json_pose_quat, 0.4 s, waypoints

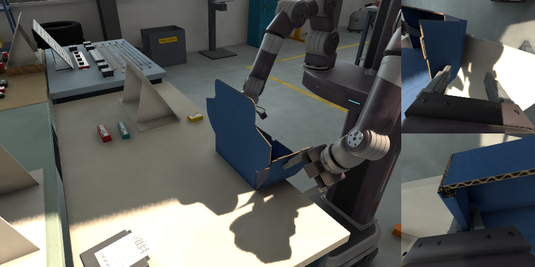R 524 -132 827, 41 0 -91, 0 100 0, 13. L 524 207 890, 19 -57 -80, 1 82 -58, 78. Base. Camera 1014 622 1404, -37 -77 -52, -89 45 -3
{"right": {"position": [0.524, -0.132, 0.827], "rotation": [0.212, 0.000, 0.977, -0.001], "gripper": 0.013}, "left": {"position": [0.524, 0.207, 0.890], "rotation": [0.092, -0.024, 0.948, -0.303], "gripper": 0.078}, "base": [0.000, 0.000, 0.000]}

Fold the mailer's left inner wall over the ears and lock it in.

{"right": {"position": [0.524, -0.131, 0.828], "rotation": [0.211, -0.002, 0.977, -0.001], "gripper": 0.009}, "left": {"position": [0.523, 0.143, 0.887], "rotation": [0.073, -0.019, 0.950, -0.302], "gripper": 0.077}}
